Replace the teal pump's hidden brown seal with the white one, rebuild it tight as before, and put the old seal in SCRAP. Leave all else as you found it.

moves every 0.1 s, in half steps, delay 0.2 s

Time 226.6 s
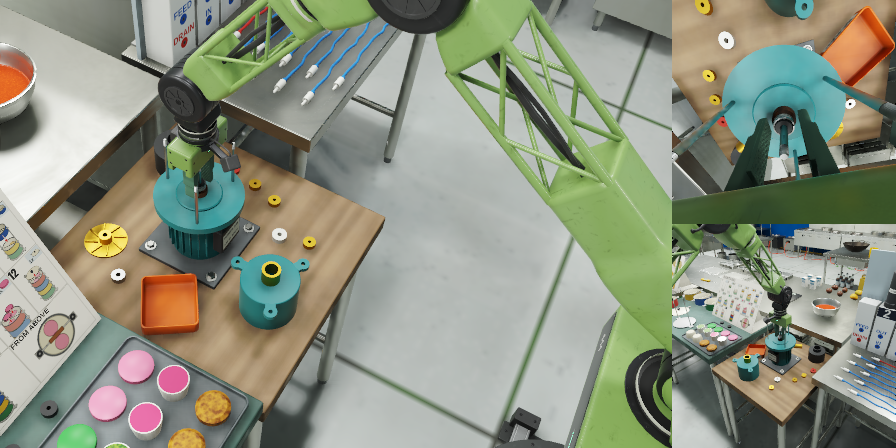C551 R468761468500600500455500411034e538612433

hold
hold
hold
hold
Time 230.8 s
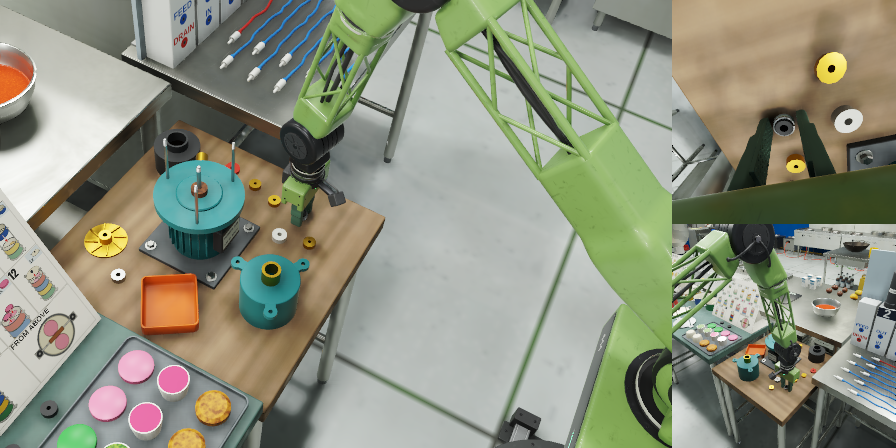C551 R517801487500600500455500411032e545628464

R500440500500500500508
R497414500
R492398497
R488394495
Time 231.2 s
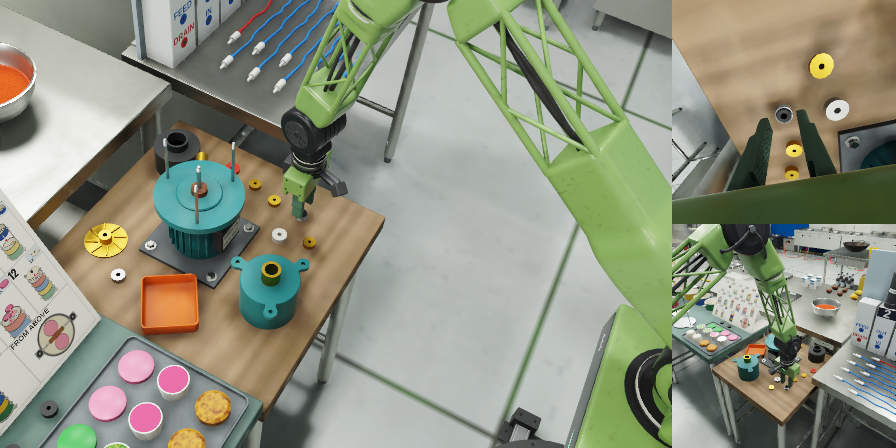C551 R516788487500600500455500411040e550618460

R481396493
R475398490
R467402487
R460404485
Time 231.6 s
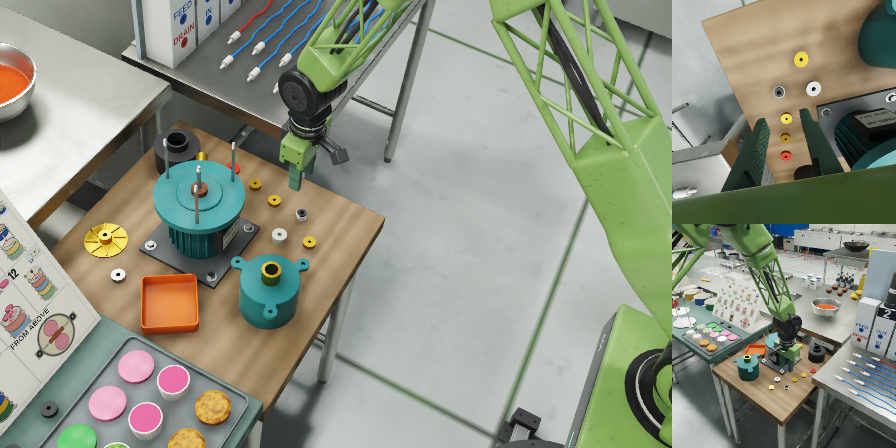C551 R512765486500600500455500411040e559602450

R452408482
R445414477
R435424472
R427432472
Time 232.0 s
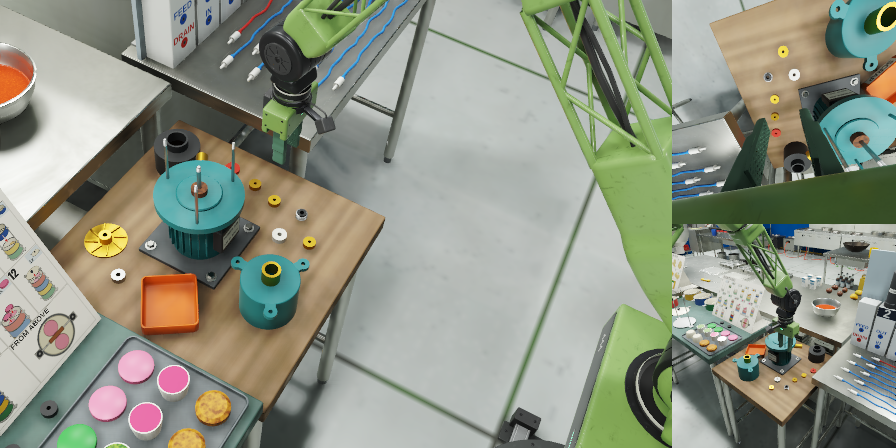C551 R502745482500600500455500411040e562592440

R418446468
R410462465
R409488463
R416514465
